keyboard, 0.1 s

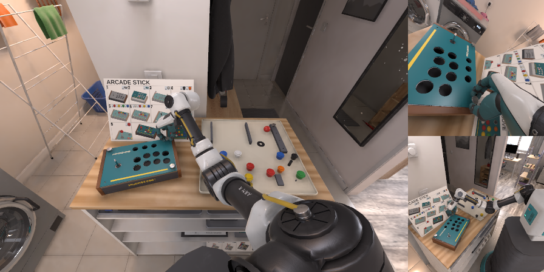R -158 535 548, 1 100 -1, -99 1 13, 14, tips 14 33 124, 24 61 125, 6 63 125, -10 40 63, -21 39 56. Base. Head -38 42. Camera 610, 1 69 73, 100 -2 0

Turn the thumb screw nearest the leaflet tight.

> s1 e11 x14 thumb 0 2 -1 index 0 -2 0 little 0 1 0
